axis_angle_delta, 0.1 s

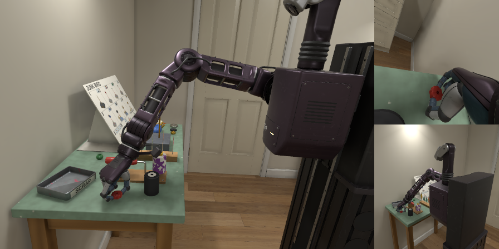R 537 88 5, 0 1 -100, 57 82 1, 13, tips 16 21 91, 16 56 92, 6 38 53, -9 36 47, -18 36 43. Base. Camera 338 602 400, 3 -95 -30, -100 -5 7

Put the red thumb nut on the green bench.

position: 0.0 -0.1 -0.5; rotation: -0.83 -0.47 -0.30 0.3; gripper: 0.0; thumb: 0.0 0.8 -0.3; index: 0.1 -1.2 -0.5; middle: 0.0 0.0 0.0; ring: 0.0 0.0 0.0; little: 0.0 0.0 0.0
base: 0.0 0.0 0.0
